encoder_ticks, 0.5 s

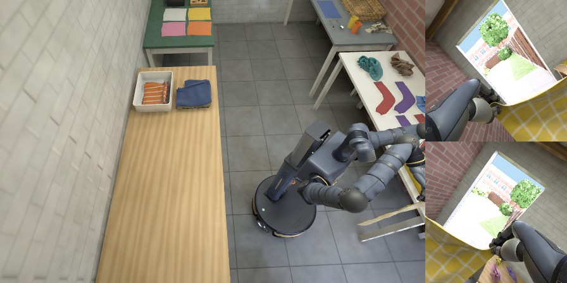R joints 158 16 -84 96 90 -114 87, 370 -48 551, 46 -17 -87, 82 -29 49, 0, tips 13 45 124, 23 52 126, 3 53 127, -13 47 122, -28 49 109. L joints 116 51 -48 87 91 -85 14, 511 243 550, 43 -26 -86, -74 44 -51, 0, tips 15 -44 123, 22 -54 126, 4 -55 125, -13 -48 122, -28 -51 109. Torso joints 587. Base. Camera 54 -862 1423, -41 34 -85, 65 76 -1
3845,2233,1089,3137,3069,750,3036,0,13,45,124,23,52,126,3,53,127,-13,47,122,-28,49,109,3362,2625,1497,3040,3086,1079,2206,0,15,-44,123,22,-54,126,4,-55,125,-13,-48,122,-28,-51,109,587,0,0,2048

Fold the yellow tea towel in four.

3845,2236,1090,3140,3069,751,3036,0,16,60,119,20,40,122,4,46,124,-13,48,122,-27,49,109,3363,2623,1496,3040,3084,1079,2207,0,17,-55,119,20,-46,123,4,-53,124,-13,-48,122,-28,-51,109,587,-5,0,2094
